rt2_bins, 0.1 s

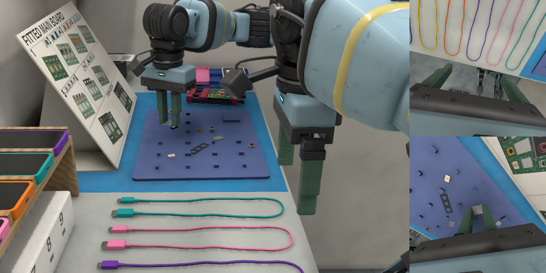R 579 -199 53, 0 -1 -100, 85 -52 0, 21. L 404 226 141, 0 0 -100, 0 -100 0, 110. Base. Camera 537 722 426, -3 -91 -41, -100 4 0

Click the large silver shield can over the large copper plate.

0 118 110 128 129 127 134 212 128 128 128 128 128 128 0 128 128 128
